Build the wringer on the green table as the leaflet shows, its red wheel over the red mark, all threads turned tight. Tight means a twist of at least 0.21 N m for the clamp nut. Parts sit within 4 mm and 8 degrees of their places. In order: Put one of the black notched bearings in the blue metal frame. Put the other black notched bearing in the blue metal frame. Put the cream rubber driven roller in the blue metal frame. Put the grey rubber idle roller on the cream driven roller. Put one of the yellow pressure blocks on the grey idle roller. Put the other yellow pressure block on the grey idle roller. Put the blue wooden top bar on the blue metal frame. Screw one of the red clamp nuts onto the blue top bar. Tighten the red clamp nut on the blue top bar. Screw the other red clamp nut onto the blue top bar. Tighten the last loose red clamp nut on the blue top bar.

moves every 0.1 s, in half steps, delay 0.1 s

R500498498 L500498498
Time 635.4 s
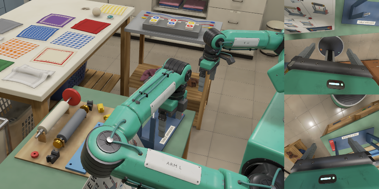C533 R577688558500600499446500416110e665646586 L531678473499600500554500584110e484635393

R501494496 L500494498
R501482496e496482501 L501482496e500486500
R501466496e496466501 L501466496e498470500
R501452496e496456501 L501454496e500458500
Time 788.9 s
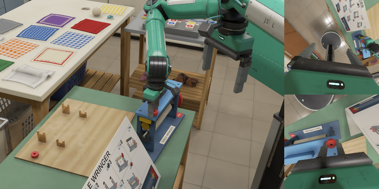C533 R519697513500600501443500418029e523619602 L553603429500600499451501587110e601560348

R516498483497552497500e497506495
R517498481496542499500
R515498481496538499500
R515498481496538499500
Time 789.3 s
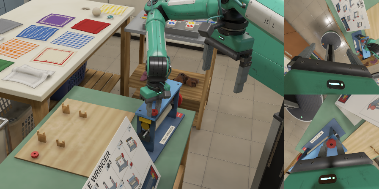C533 R520697514500600501415501448029e523620603 L553603429500600499451501587110e601561348

R515498481494544499500
R513498481494570499500
R513498481496596499500
R511498480496610499500
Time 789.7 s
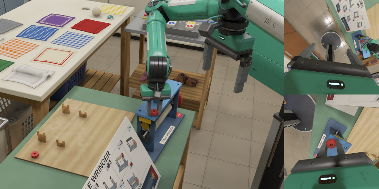C533 R520697514500600501400501490029e524621603 L553603429500600499451501587110e601560348

R509498480496614501500
R507498479496616501500
R505498481496614501500e505512497
R505498481495614503500
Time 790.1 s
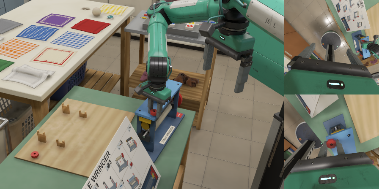C533 R521697513502600501427500569029e526625603 L553603428500600499451501587110e601561348

R502498484497610503500
R502498484498582501500
R501498486498554501500
R501498486497540503500
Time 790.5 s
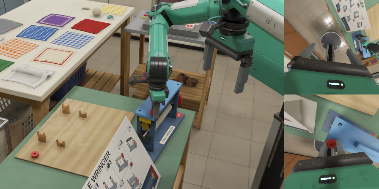C533 R521697513502600501488500599029e528627603 L553603428500600499451501587110e601560348

R501498488498538501500
R501498488498538501500
R501498488498544501500
R500498490498570501500
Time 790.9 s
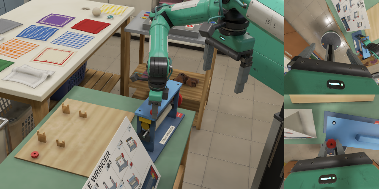C533 R521697512502600500518499598029e529628603 L553603428500600499451501587110e601560348

R500498490500592502500
R502498492500570502500
R502498492500534502510e499504498
hold
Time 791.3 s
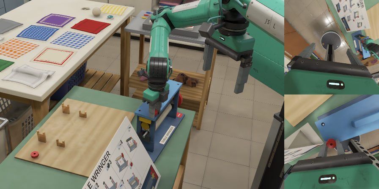C533 R521697512501600500564499577029e530631603 L553603428500600499451501587110e601560348

R503498497500496502500
R502498500500470500500
R502498500500442500500
R502498500500418500500
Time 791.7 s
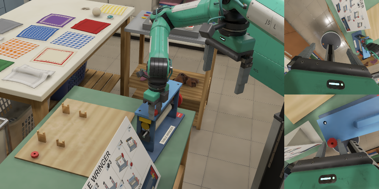C533 R521697511501600500552500585039e530630603 L553603428500600499451501587110e601560348

R502498500500400500500
R500498498498392501500
R500498498498390501500
R501498496500392500500
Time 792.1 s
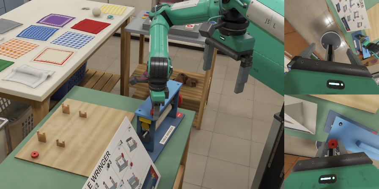C533 R521697512501600499479501598040e528628603 L553603428500600499451501587110e600560348

R503498497500392500500
R503498497498392500500e487484495
R503498497498390500500
R503498497500392500500
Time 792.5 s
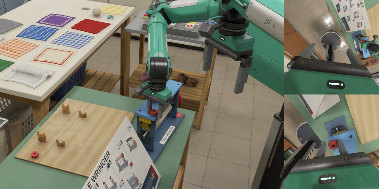C533 R521697512501600500414501551039e526624603 L553603428500600499451501587110e601560348

R502498499500392500500
R502498499498392500500
R502498500500390500500
R504498501500392500500
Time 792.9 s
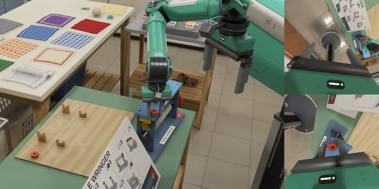C533 R521697511501600499404501471039e524622602 L553603428500600499451501587110e601560348

R504498499500392500500e489486495
R502498499500392500500
R502498499500392500500
R502498499500392500500
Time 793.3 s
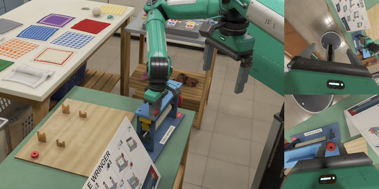C533 R521697511501600500457500410039e522619602 L553603428500600499451501587110e601560348

R502498500498392500500
R500498500498392500500
R500498498500394502500
R501498496500406502500
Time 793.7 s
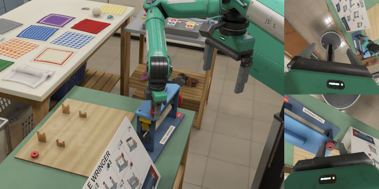C533 R521697512501600499536499407039e521617602 L553603428500600499451501587110e601560348

R501498496500424500500
R503498497500458500500
R505498497500486500500
hold
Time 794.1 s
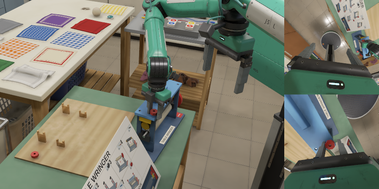C533 R521697512501600500574499432039e520616601 L553603428500600499451501587110e601560348

hold
R505498497500504500461
R503498497500510500500
R508498494498532500500e497500497
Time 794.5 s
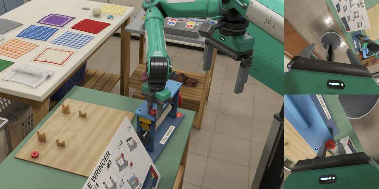C533 R520697512500600500573500431030e520616601 L553603428500600499451501587110e601560348

R513498491498562500500e497504495
R513498491498588500500
R513498491498608500500
R513498491498616500500
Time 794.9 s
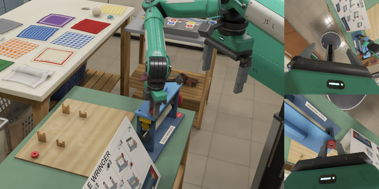C533 R520697513500600500530500405029e521616601 L553603428500600499451501587110e601560348

R513498489498616500500
R513500489498616500500
R511500488498612500500
R511500488498584500500
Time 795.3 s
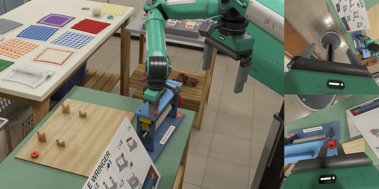C533 R520697513501600500446501416029e522619602 L553603428500600499451501587110e601560348

R512500486498556500500
R512500486498544500500
R512500486498538500500
R512500486498538500500
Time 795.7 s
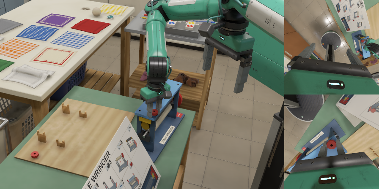C533 R520697513501600501416501445029e523621602 L553603428500600499451501587110e601560348

R512500486496544499500e499502496
R510500486496572499500
R510500486498602501500
R510500486498614501500
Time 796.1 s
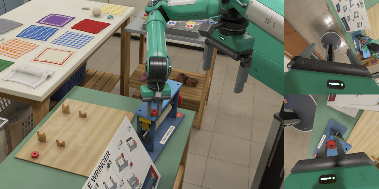C533 R520697513501600501401501488029e524621602 L553603428500600499451501587110e601560348

R510500486496616501500
R510500486498616501500
R509500488498616501500
R509500488498616501500
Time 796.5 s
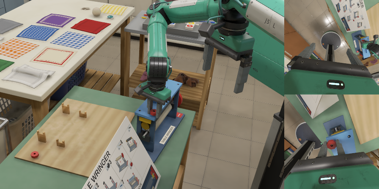C533 R521697513501600501427500568031e526624603 L553603428500600499451501587110e601560348

R502498499500490500500
hold
hold
hold
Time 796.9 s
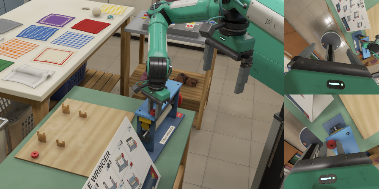C533 R520697513501600501431500572029e527625603 L553603428500600499451501587110e601560348

R505498495
hold
hold
R505498495498530500500
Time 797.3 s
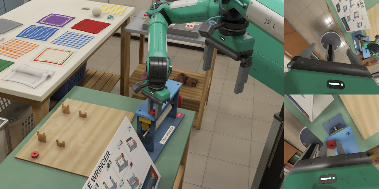C533 R520697513501600501431500572029e527625603 L553603428500600499451501587110e601560348

R503498495498562501500
R503498495498586501500
R503498495498602501500
R503498495500608502500
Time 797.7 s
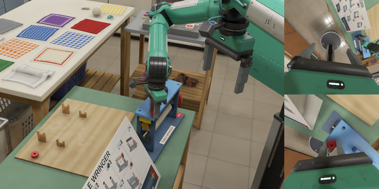C533 R520697513501600500473500596029e528626604 L553603428500600499451501587110e601560348

R503498497500610502500e506512499
R503498497500610502500
R503498497500610502500
R503498497500610502500
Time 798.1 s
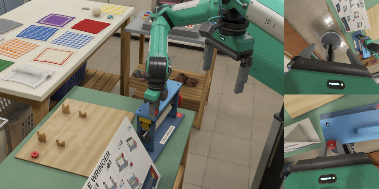C533 R520697513501600500552500585029e530629604 L553603428500600499451501587110e601560348

R503498497500604502500
R503498497500568502500
R505498497502534500510
R504494499
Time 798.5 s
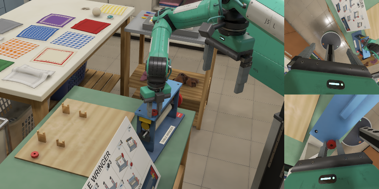C533 R520697512501600499592499540029e532633604 L553603428500600499451501587110e601560348

R505492497500496502500
R505492497500470500500
R504492499500442500500
R502498500500418500500
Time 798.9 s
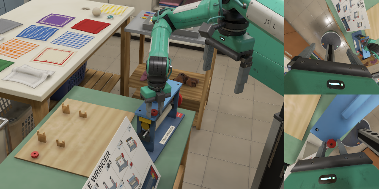C533 R521696512501600500586499552039e532633604 L553603428500600499451501587110e601560348

R502498500500400500500e484480498
R502498500500392500500
R502498500500392500500
R502498500500394500500
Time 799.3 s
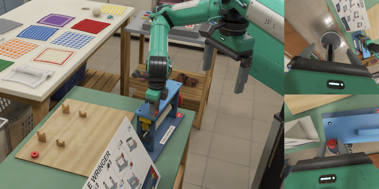C533 R521696512501600500526500596039e529629604 L553603428500600499451501587110e601560348

R502498500500392500500
R502498499500392500500
R502498499500392500500
R502498499498394500500
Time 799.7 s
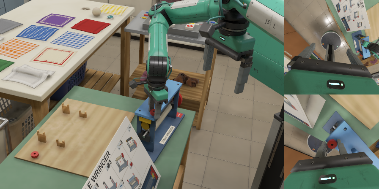C533 R520696512501600500447500585039e527626604 L553603428500600499451501587110e601560348

R502498499498392500500
R504498501500392500500e489486495
R504498501500394500500
R502498499500392500500
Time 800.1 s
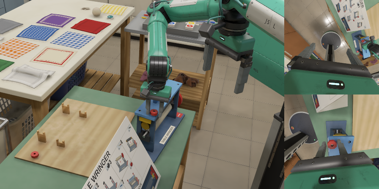C533 R521696512501600500402501519039e526623603 L553603428500600499451501587110e601560348

R502498499500392500500
R502498499500392500500
R502498500500392500500
R502498500500394500500
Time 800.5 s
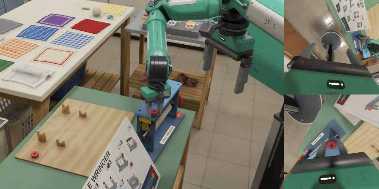C533 R520696512501600500419500441039e524621603 L553603428500600499451501587110e601560348

R502498499500392500500e489486495
R504498499500392500500
R502498499500392500500
R502498499500392500500
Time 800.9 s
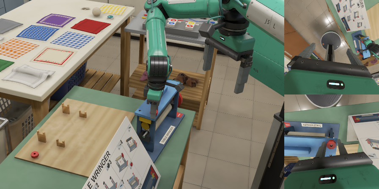C533 R521696512501600499488500401039e523618603 L553603428500600499451501587110e601560348

R502498500500392500500
R502496500500392500500
R504498499500394500500
R502498499500406500500
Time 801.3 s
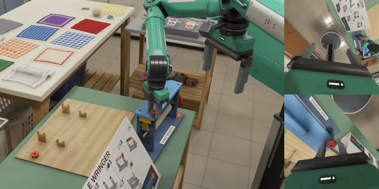C533 R520696512501600499565499424039e522616602 L553603428500600499451501587110e601560348

R502498499502426500500
R502498499502458500500
R504498499500486500500
hold
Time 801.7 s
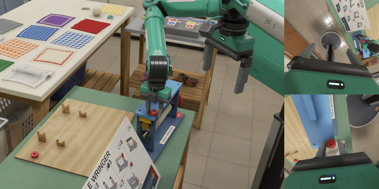C533 R520696512501600500592499460039e521615602 L553603428500600499451501587110e601560348

hold
R502498500500502500461
R502498500500508500500
R502498499500534500500
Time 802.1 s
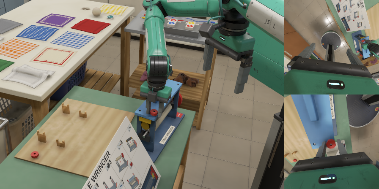C533 R520696512501600500591499459030e521615602 L553603428500600499451501587110e601560348

R505498497500560500500e497502497
R505498497500586500500
R505498497500606500500
R507498498500614500500
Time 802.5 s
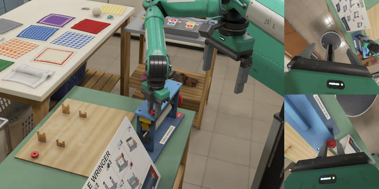C533 R520696513501600500559499419029e521615602 L553603428500600499451501587110e601560348

R507498498500614500500
R507498498500612500500
R507498496500614500500
R507498496500614500500
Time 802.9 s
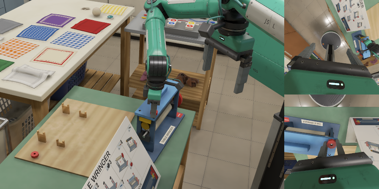C533 R520696513501600500477500403029e523618603 L553603428500600499451501587110e601560348

R507498496500614500500
R505498495500614500500e503510497
R505498495500614500500
R505498495500614500500
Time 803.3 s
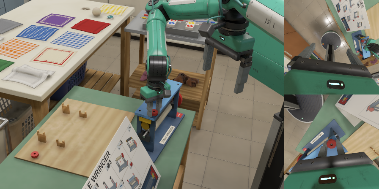C533 R520696513501600500411501454029e524620603 L553603428500600499451501587110e601560348

R505498495500614500500
R505498495500612500500
R503498495500614500500
R503498495500614500500
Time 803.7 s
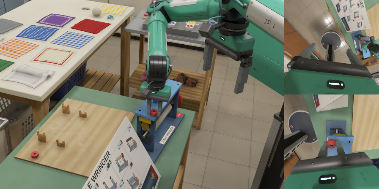C533 R520696513501600500407501537029e526623604 L553603428500600499451501587110e601560348

R503498495500614502500e503514497
R503500495500614502500
R503500495500614500500
R503500495500614500500
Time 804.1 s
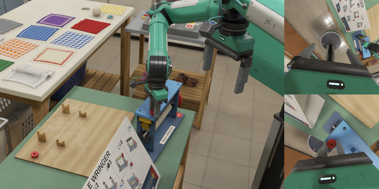C533 R521696513501600499467501594029e527625604 L553603428500600499451501587110e601560348

R503500497502614500500
R503500497502614500500
R503500497500614500500
R503500497500614500500e509518496
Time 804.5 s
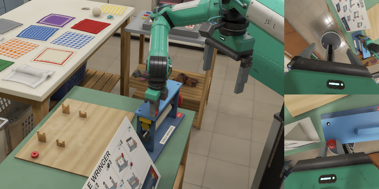C533 R520696513501600499550500586029e530629604 L553603428500600499451501587110e601560348

R503500497500608500500
R503500497500574500500
R504498499500534500510
hold
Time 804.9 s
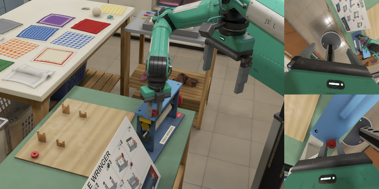C533 R520696512501600499592500539029e532632604 L553603428500600499451501587110e601560348

R502498499500494500500
R502498499500468500500
R502498499500442500500
R502498500500418500500
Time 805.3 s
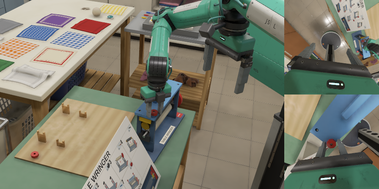C533 R521696512501600499585499552039e532632604 L553603428500600499451501587110e601560348

R502498500500402500500
R502498499500394500500
R502498499500392500500e484482496
R502498499500390500500
